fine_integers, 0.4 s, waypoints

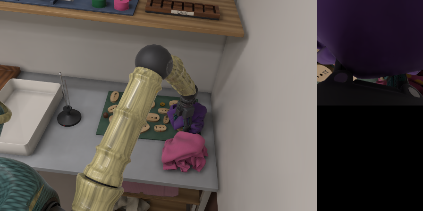R 808 -468 29, 0 1 -100, -76 -65 0, 75. Base. Camera -204 -416 1058, 74 6 -67, 15 -99 8
80775,-46782,2893,-28481,13148,111,7547,0,0,0

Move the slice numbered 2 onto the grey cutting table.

80763,-46714,2686,-28488,13127,67,3845,23,1,3
